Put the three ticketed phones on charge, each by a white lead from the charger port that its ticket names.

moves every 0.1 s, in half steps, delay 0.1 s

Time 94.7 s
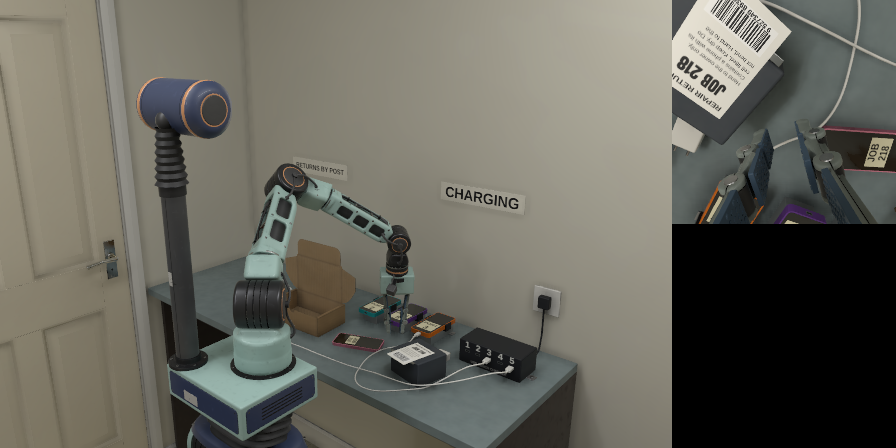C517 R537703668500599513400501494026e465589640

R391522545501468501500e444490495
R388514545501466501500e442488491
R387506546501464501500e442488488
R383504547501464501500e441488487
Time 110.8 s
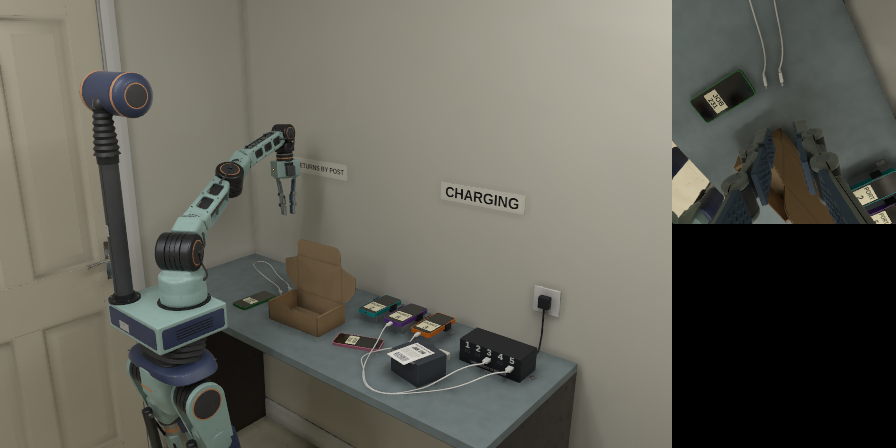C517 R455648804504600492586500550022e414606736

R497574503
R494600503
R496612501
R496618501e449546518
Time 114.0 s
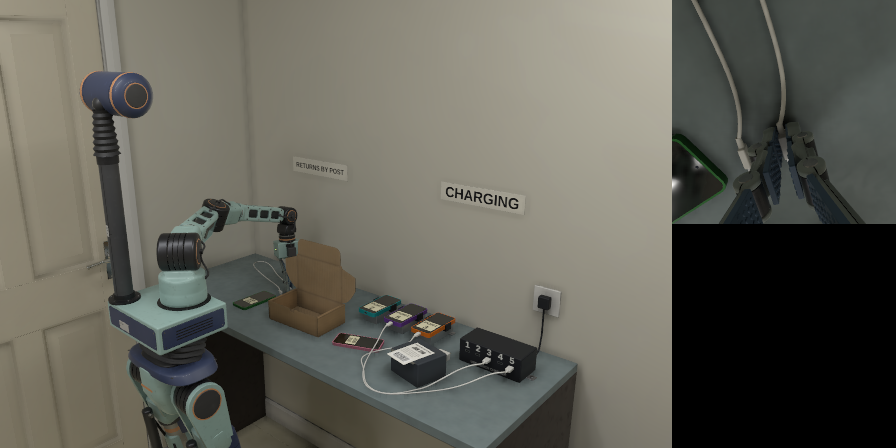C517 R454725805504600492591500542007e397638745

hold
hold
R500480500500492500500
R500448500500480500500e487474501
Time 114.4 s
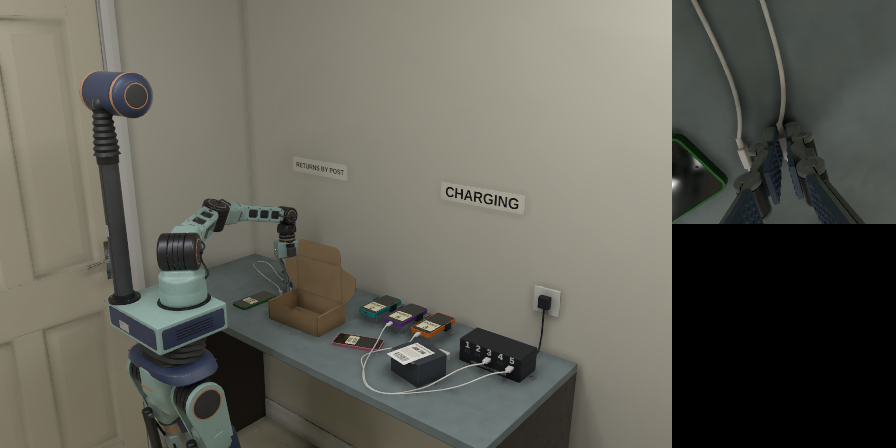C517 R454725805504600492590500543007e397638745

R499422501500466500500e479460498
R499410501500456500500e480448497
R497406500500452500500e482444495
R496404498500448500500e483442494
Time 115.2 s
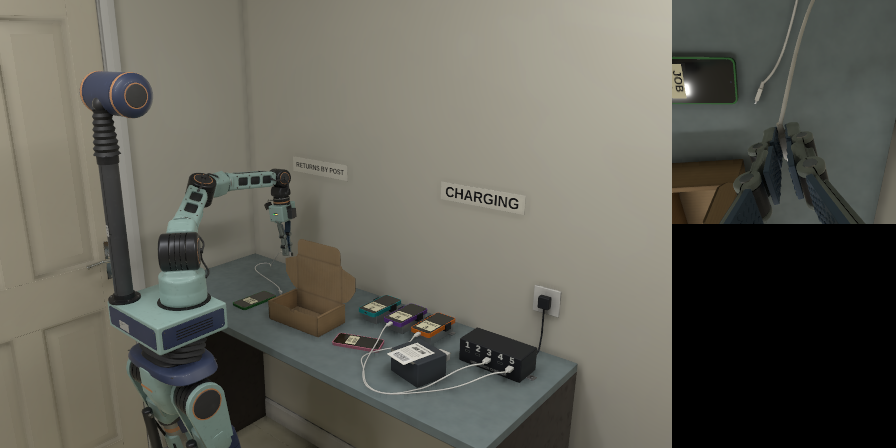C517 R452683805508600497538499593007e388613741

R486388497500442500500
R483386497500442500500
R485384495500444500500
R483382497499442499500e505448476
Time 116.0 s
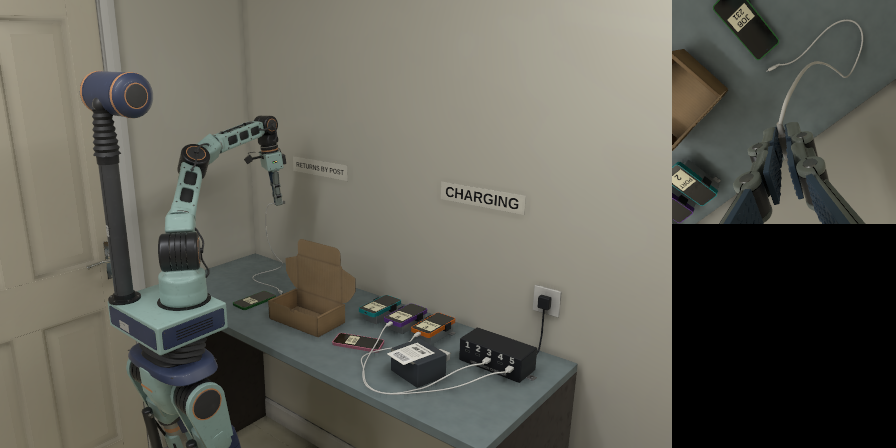C517 R445632802513599507454500589007e387588729

R490376495512444483500e486444456
R492378497515446483500e486442450
R496374496519446482500e489440444
R496374496523448484500e493442440
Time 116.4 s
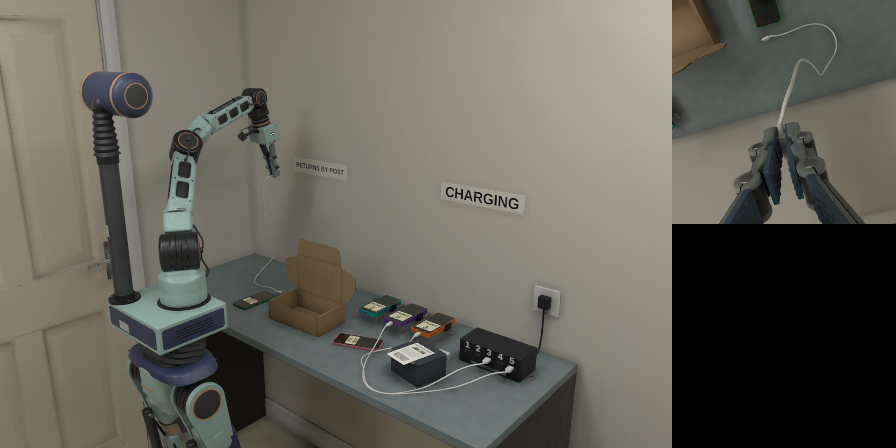C517 R444605801520595525422500562007e384575719

R499374496526456484500e498446439
R499370499529464484500e500452439
R496374498532478484500e496458443
R489374500533488485500e488464443
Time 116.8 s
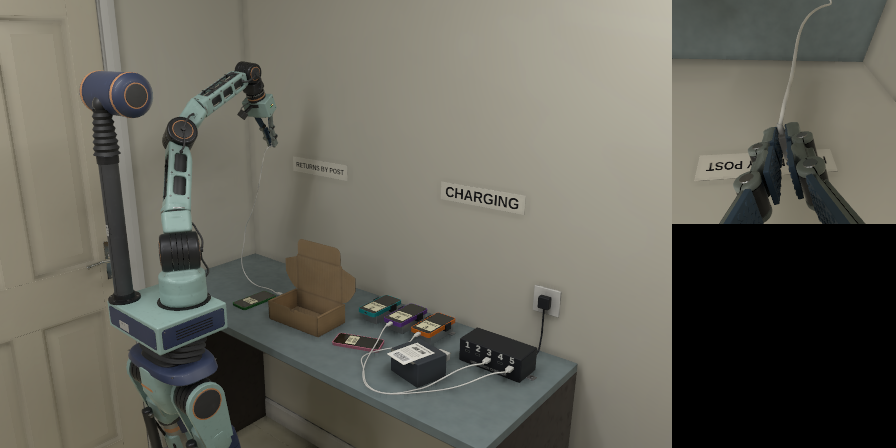C517 R443577800521584549408500539007e384565706

R476372501536496486500e479468446
R460370504536498486500e472472447
R446370507536498486500e468478448
R440374507537498484500e463482449
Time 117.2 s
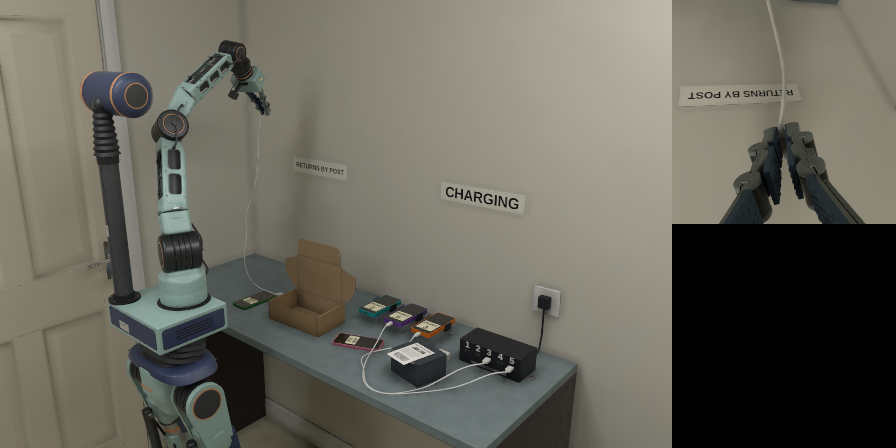C517 R436549800528566570407500537007e378559695

R436382508537498487500e462488454
R433392508536498488500
R433416511529498490500
R430448511519498493500
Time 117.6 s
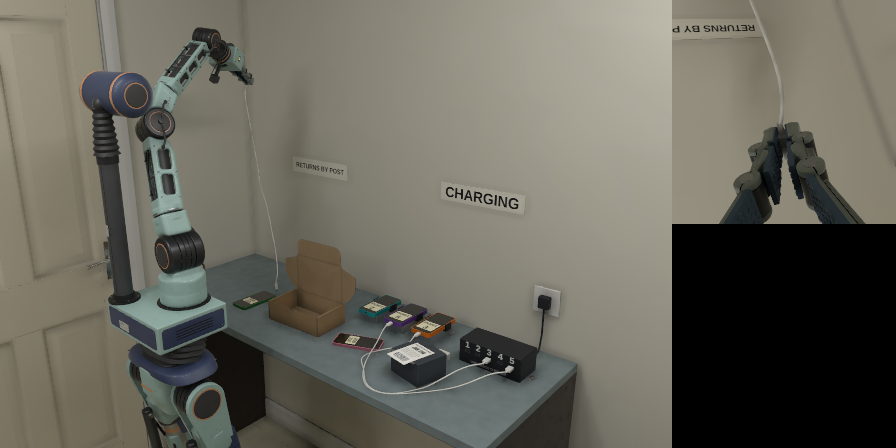C517 R422527802532544584407500536007e371557687

R420474515511496495500
R410490516506494497500
R409498514504494499500
R418502515503494500500
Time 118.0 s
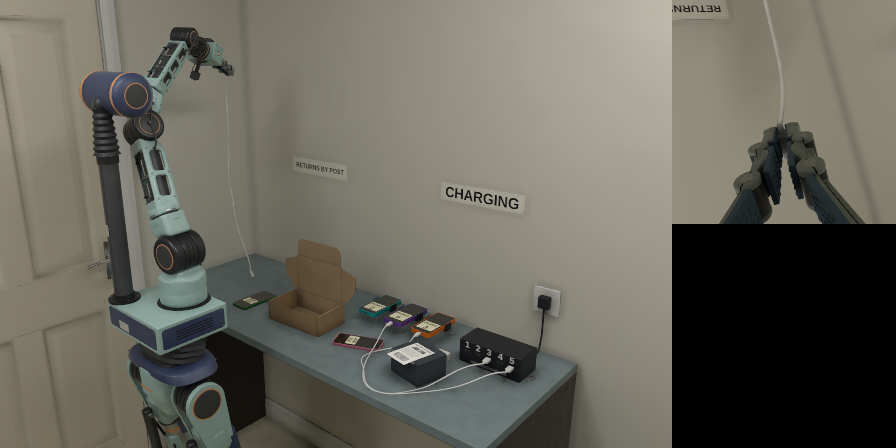C517 R404523805530538587406500533007e363558684

R428502511503494500500e467512500
R435502509504494499500
R437502509504494499500
R437502509504494499500
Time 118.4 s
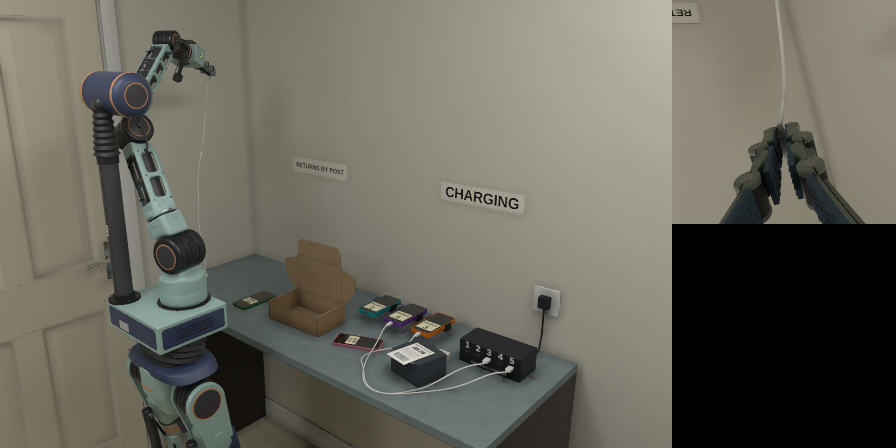C517 R389524808527535590404500529007e357560684

R440502510504494499500
R439502511504492499500e476512501
R452500507
R479500504
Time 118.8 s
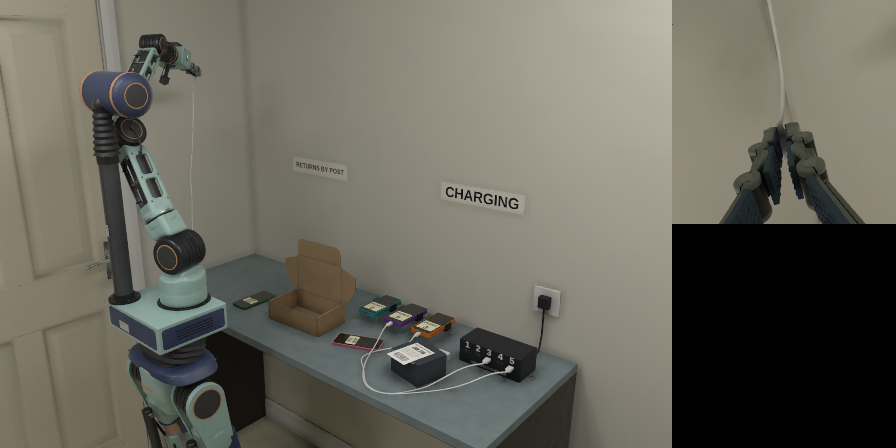C517 R378524810523533591403500525007e353562683

R497500500500498500500
R503500500
hold
hold
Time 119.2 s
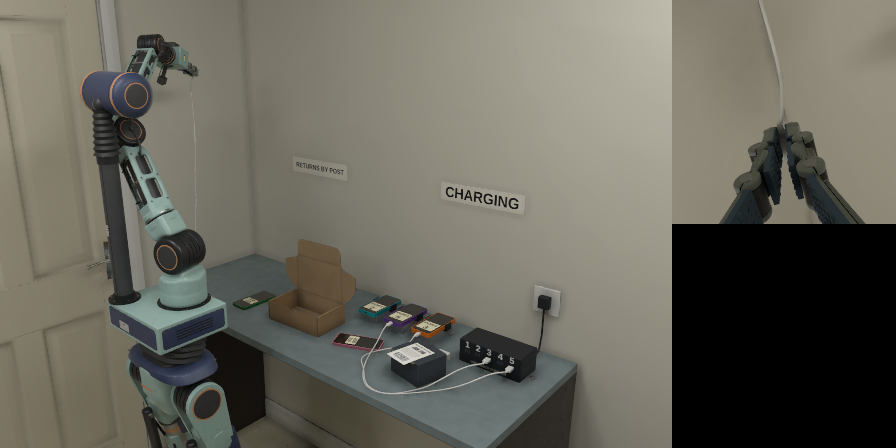C517 R376524810523533592403500524007e352562684

hold
hold
hold
hold
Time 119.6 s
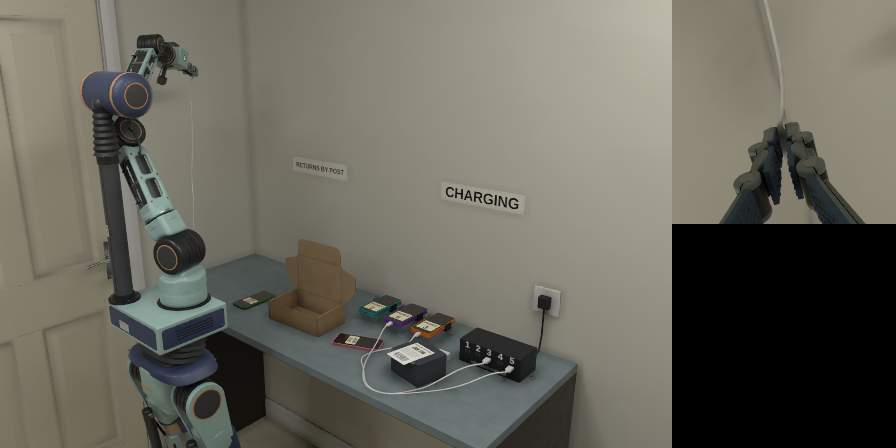C517 R376524810523533592403500524007e352562684

hold
hold
hold
hold
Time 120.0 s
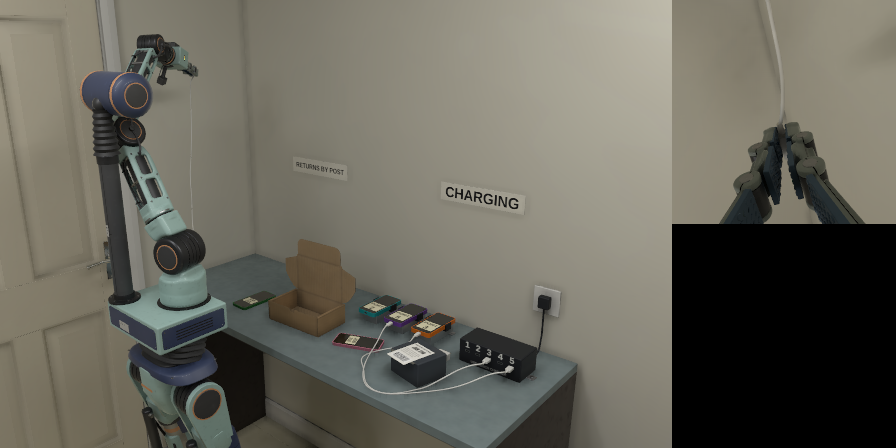C517 R376524810523533592403500524007e352562684

hold
hold
Re493506504
Re486512511
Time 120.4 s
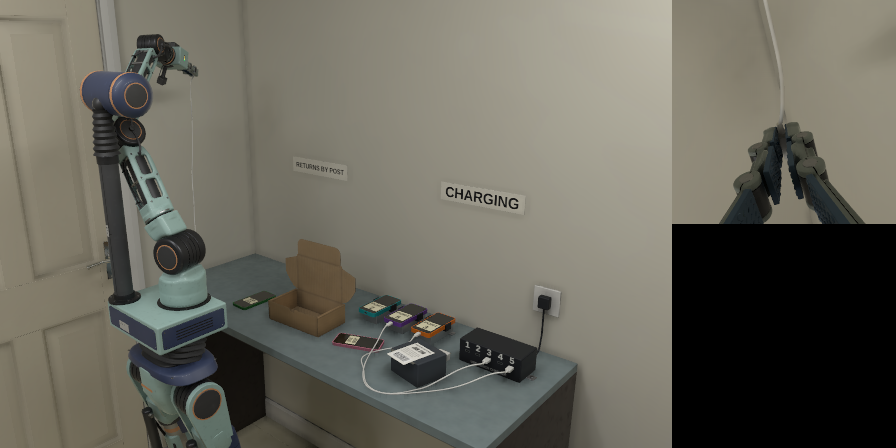C517 R376524810523533592403500524007e351563684

hold
hold
Re496506504
R500500500
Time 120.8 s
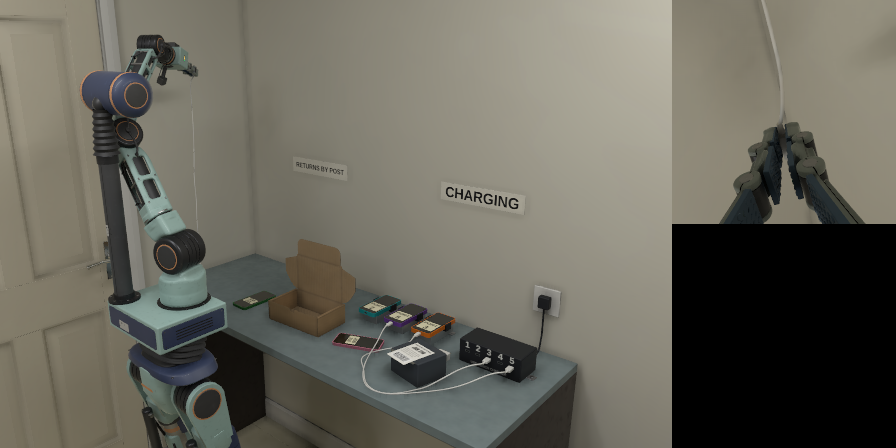C517 R376524810523533592403500524007e350564685

hold
hold
hold
B500499500
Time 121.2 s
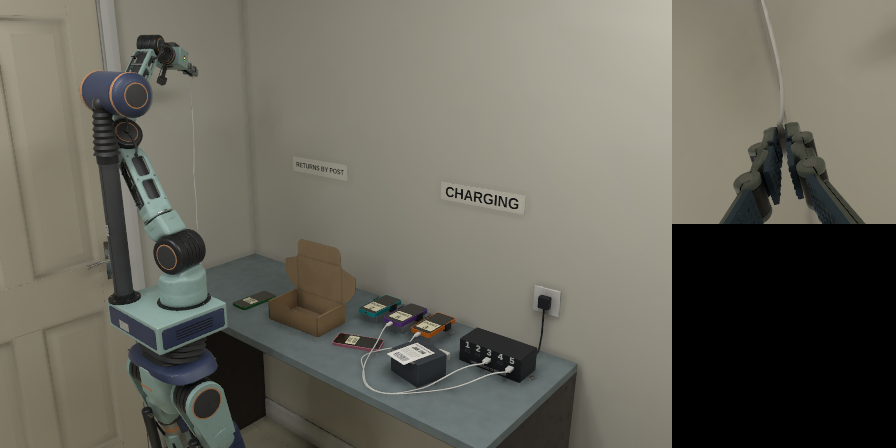C517 R376524810523533592403500524007e350565686

B499496500
B498492500
B497489500
B497485500
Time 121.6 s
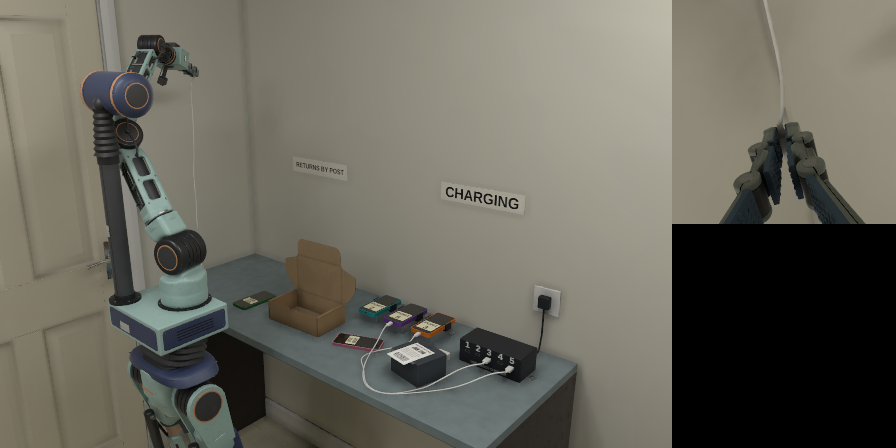C517 R377524808523533592403500524007e351565685

B496482500
B495479500
B494477500
B494473500
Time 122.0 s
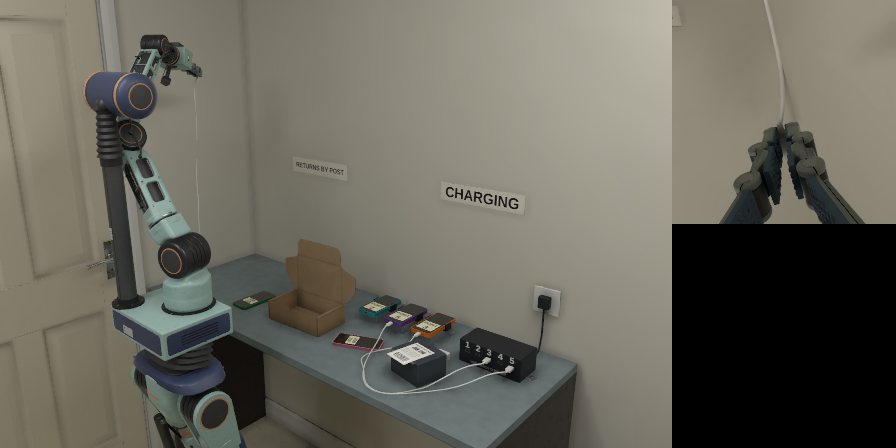C517 R382524801523533592403500524007e355565678

B494471500
B493468500
B492467500
B492466500
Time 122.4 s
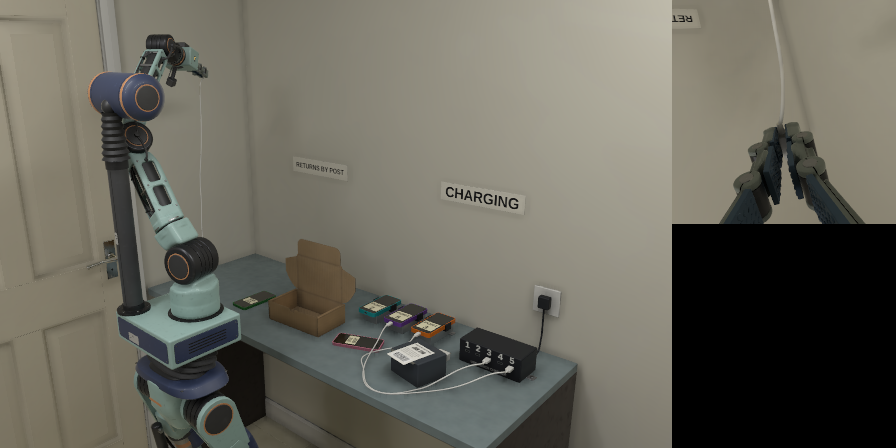C517 R391524788523533592403500524007e364565664

R500500500 B491464500
B491463500
B491462501
B492462501
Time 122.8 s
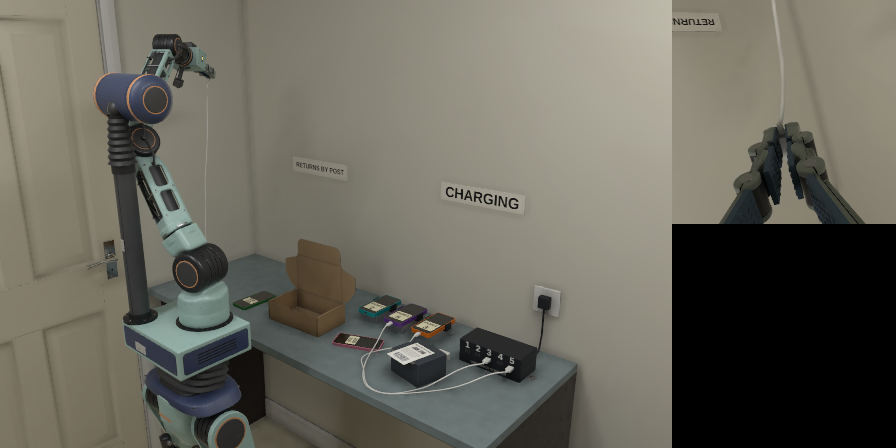C517 R399524776523533592403500524007e371565654

B491461500
B491461500
B491462500
B492463500
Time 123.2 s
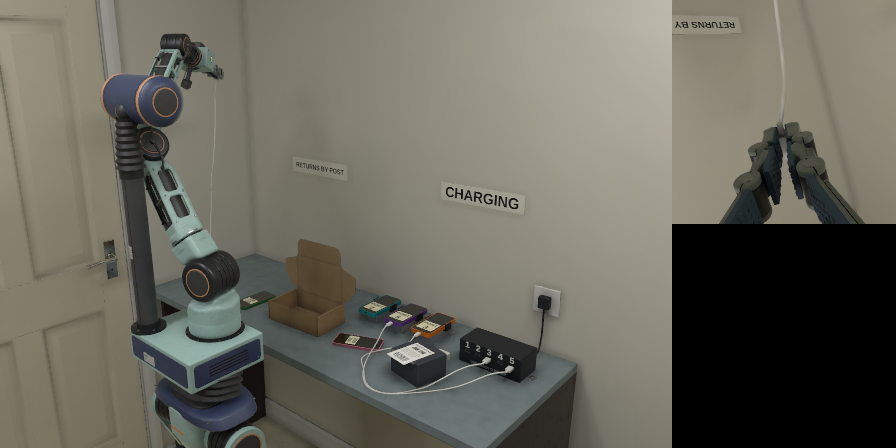C517 R409524760522533592403500524007e383564636

B492464500
B492466500
B492467500
B493470500
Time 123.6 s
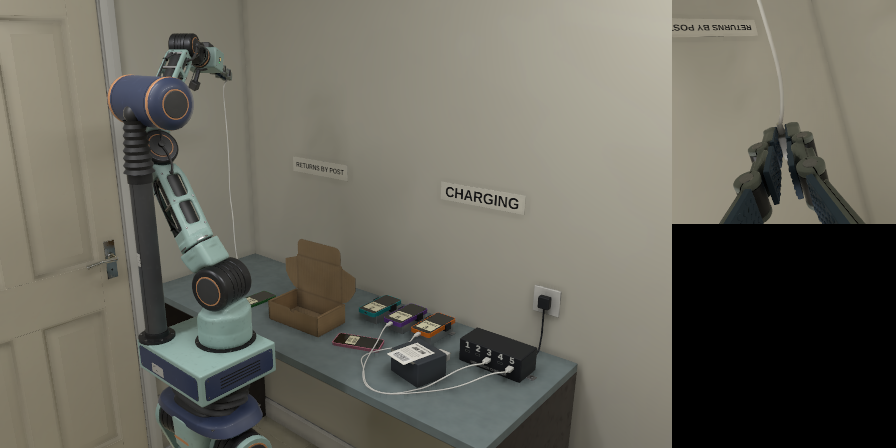C517 R418524747522533592403500524007e391565623

B493472500
B494474500
B495477500
B496481500
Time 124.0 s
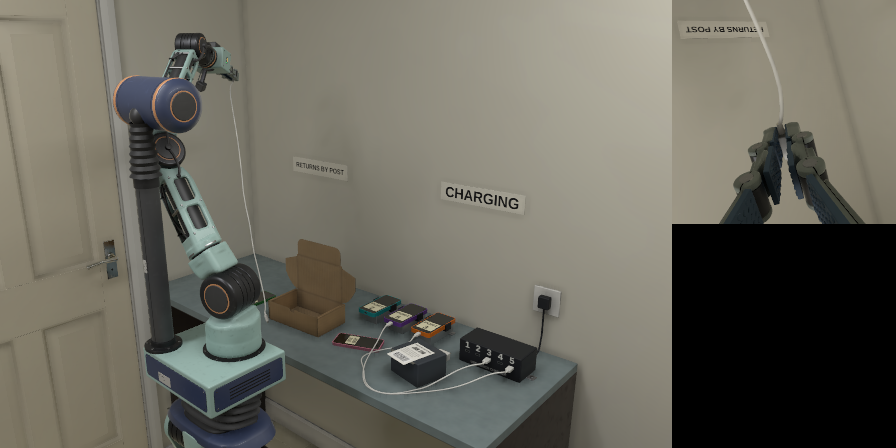C517 R424524738522533592403500524007e396565615

B496484500
B497487500
B498490500
B498494500
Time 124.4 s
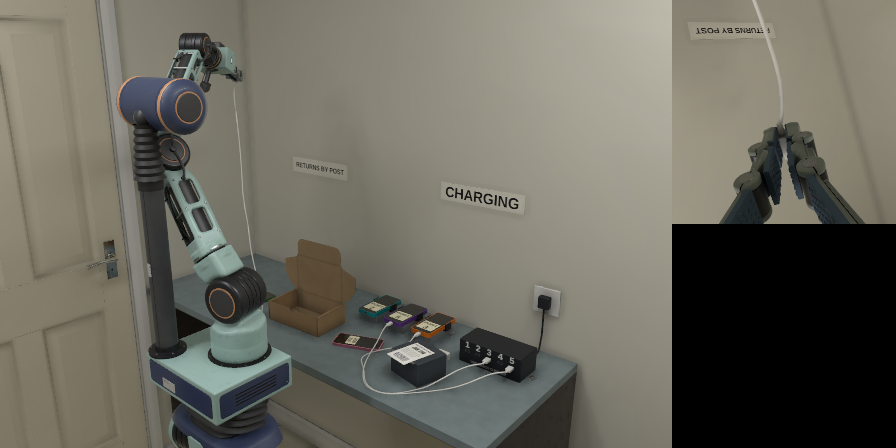C517 R428524732522533592403500524007e401565608

hold
hold
hold
hold
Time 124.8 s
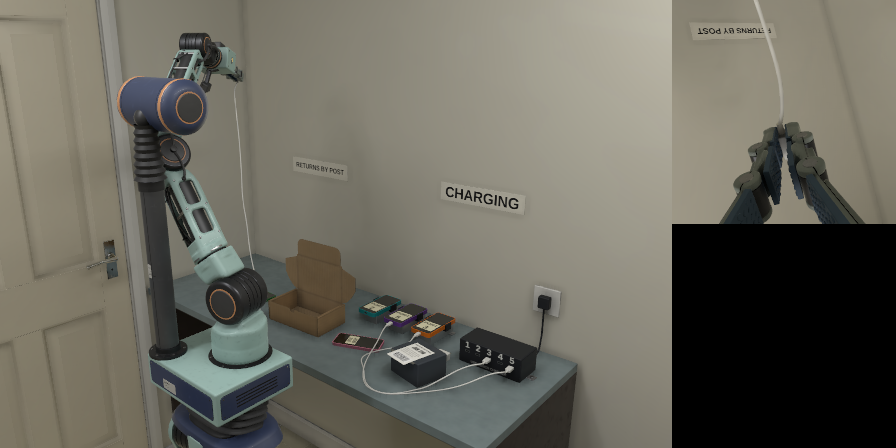C517 R428524732522533592403500524007e401565607

hold
hold
hold
hold
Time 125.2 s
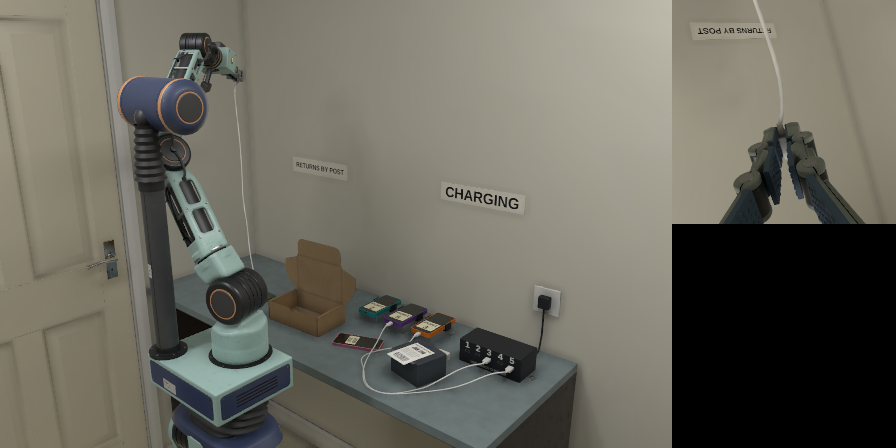C517 R428524732522533592403500524007e401565607

hold
hold
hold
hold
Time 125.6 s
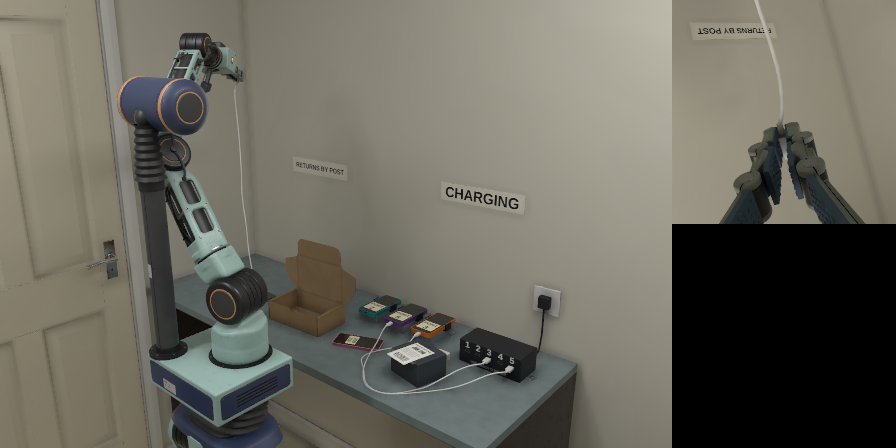C517 R428524731522533592403500524007e401565607

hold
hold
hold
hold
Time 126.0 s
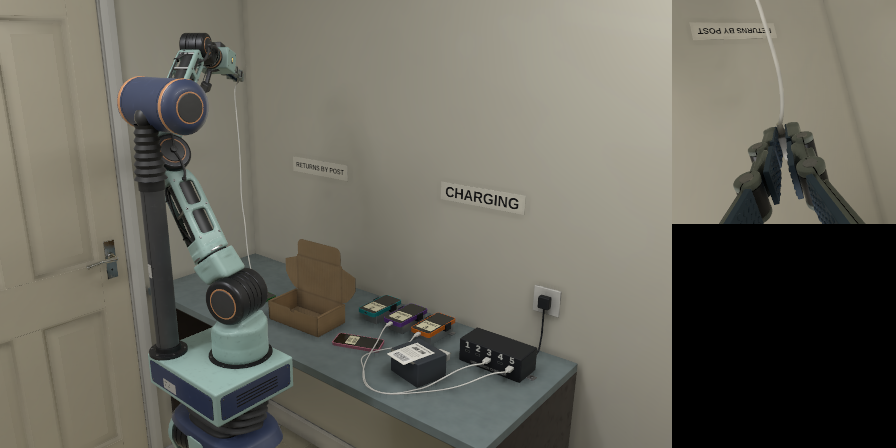C517 R428524731522533592403500524007e401565607

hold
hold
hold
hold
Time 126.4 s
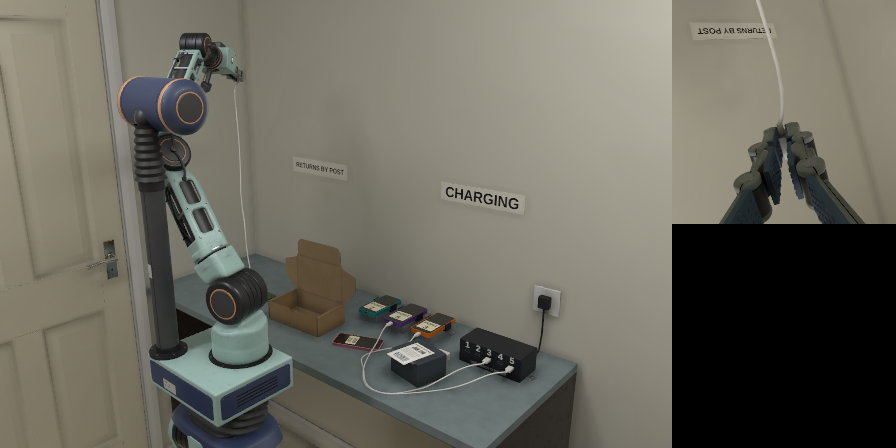C517 R428524731522533592403500524007e401565607

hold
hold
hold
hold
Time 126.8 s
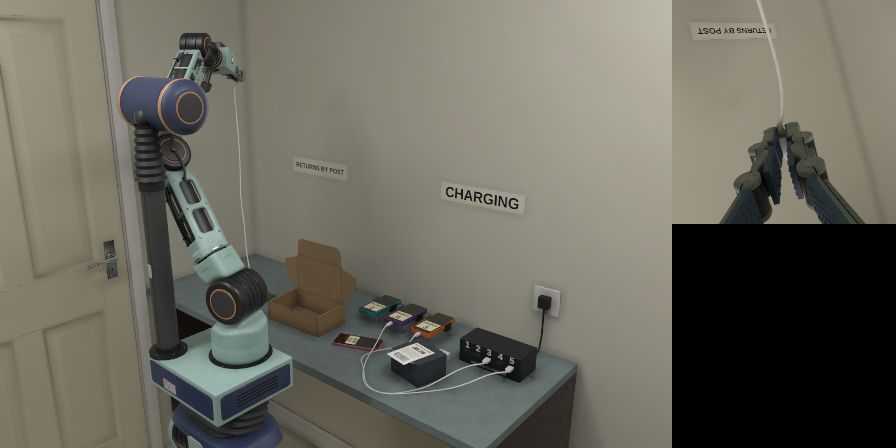C517 R428524731522533592403500524007e401565607

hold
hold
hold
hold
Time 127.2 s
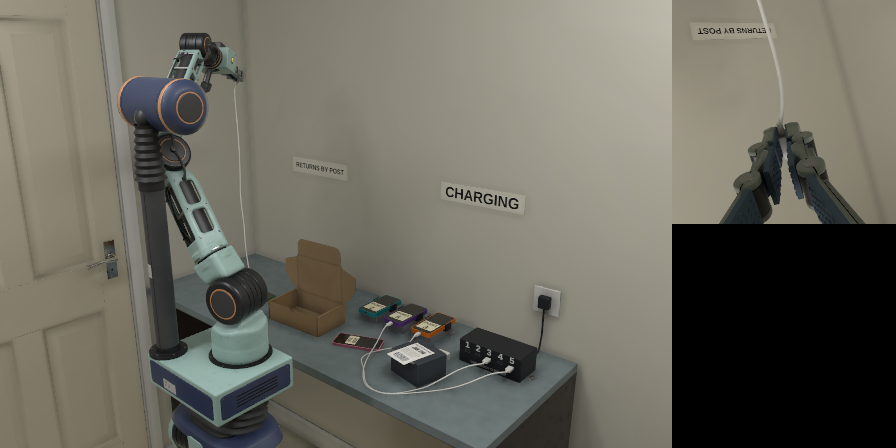C517 R428524731522533592403500524007e401565607

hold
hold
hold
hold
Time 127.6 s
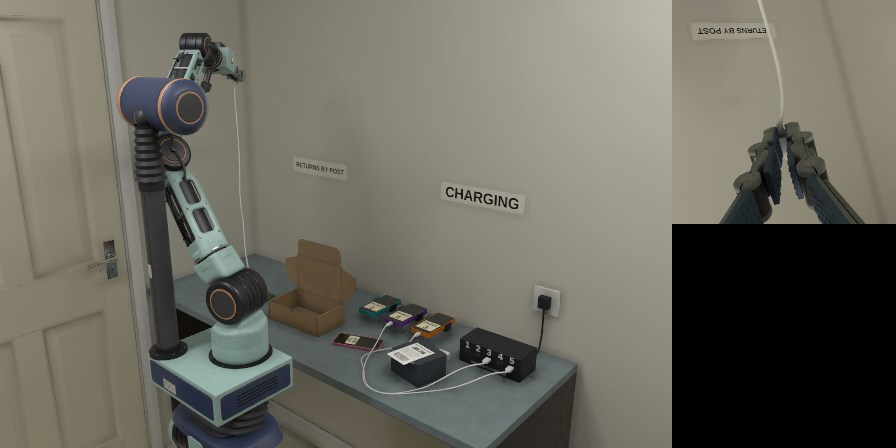C517 R428524731522533592403500524007e401565607

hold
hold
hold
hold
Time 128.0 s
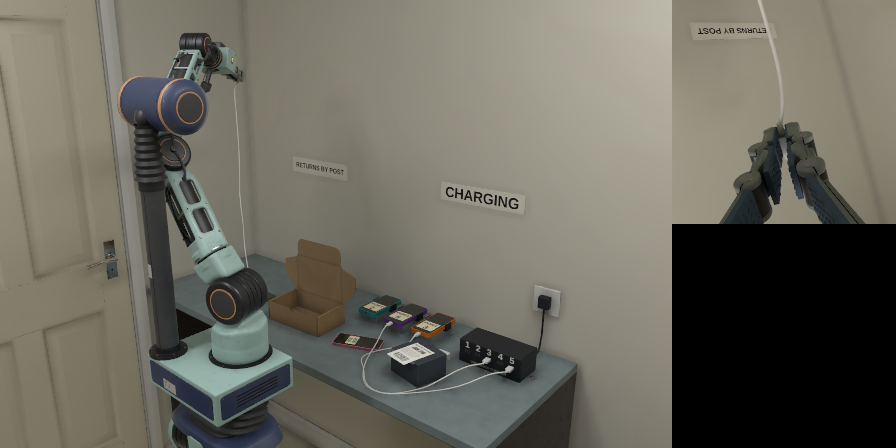C517 R428524731522533592403500524007e401565607

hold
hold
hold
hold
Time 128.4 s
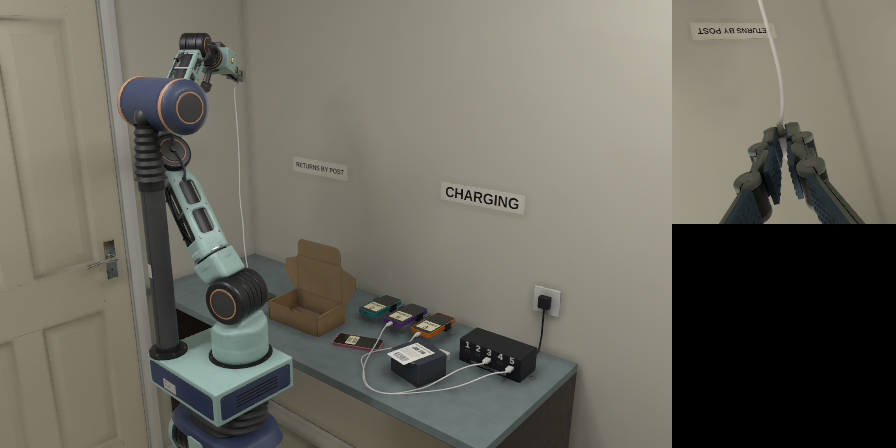C517 R428524731522533592403500524007e401565607

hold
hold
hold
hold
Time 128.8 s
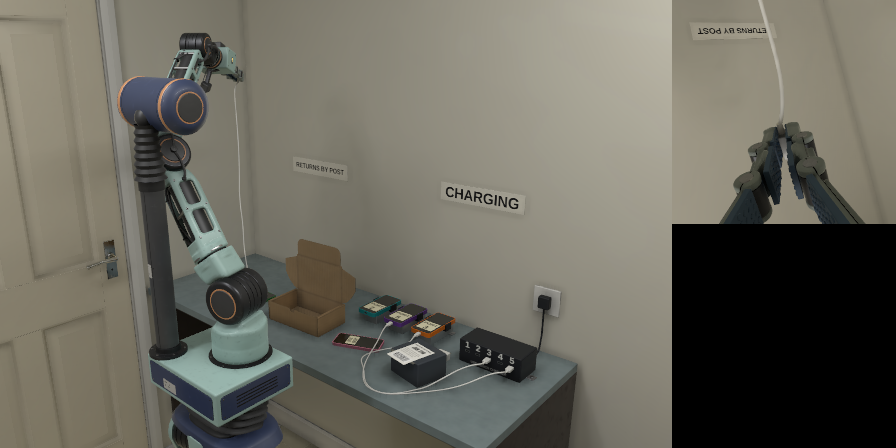C517 R428524731522533592403500524007e401565607

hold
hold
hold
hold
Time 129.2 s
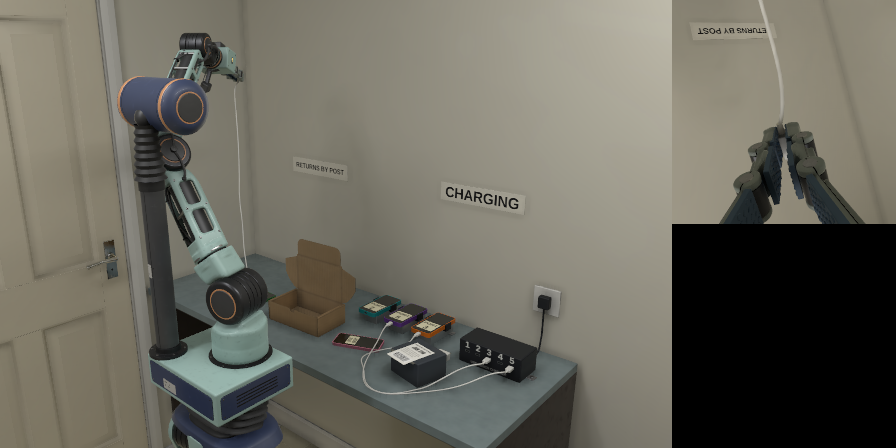C517 R428524731522533592403500524007e401565607

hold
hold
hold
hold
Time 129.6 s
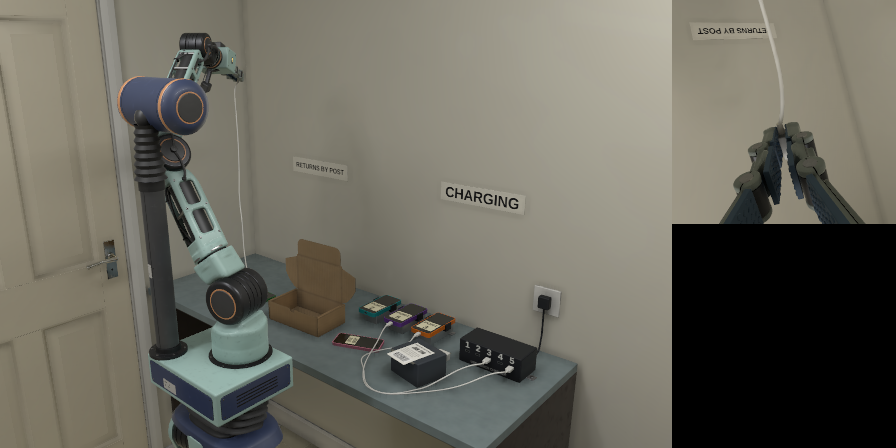C517 R428524731522533592403500524007e401565607

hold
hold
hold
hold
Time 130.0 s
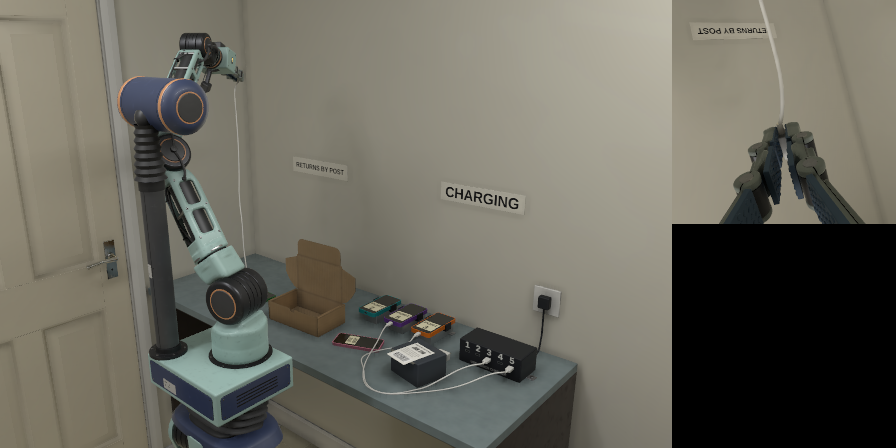C517 R428524731522533592403500524007e401565607

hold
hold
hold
R515516486491502503500
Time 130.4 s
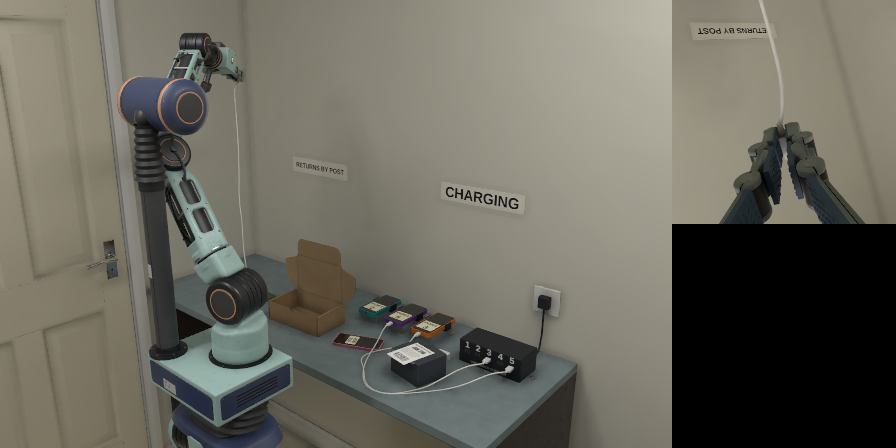C517 R428524731522533592403500524007e401565607

R530530474483504505500
R538532467480504505500
R536528469480506505500
R532526470481508504500
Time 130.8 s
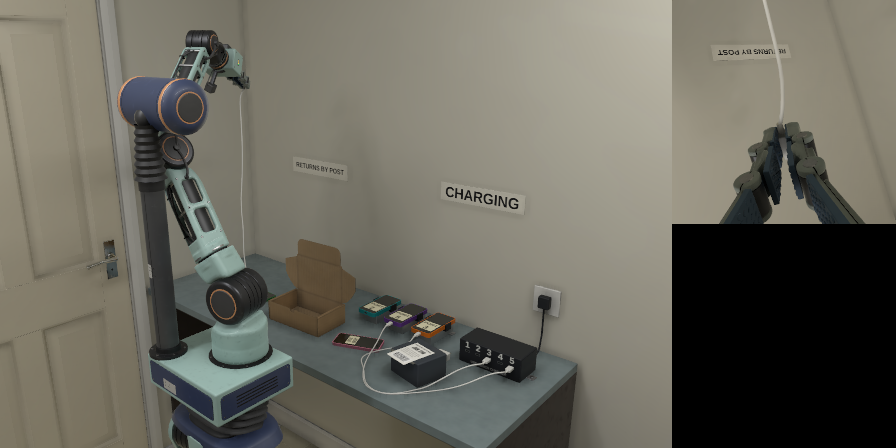C517 R435530725524545586404500527007e404563606

R533526468483508505500
R536528463481508507500
R542534460479510506500
R551548455471510508500
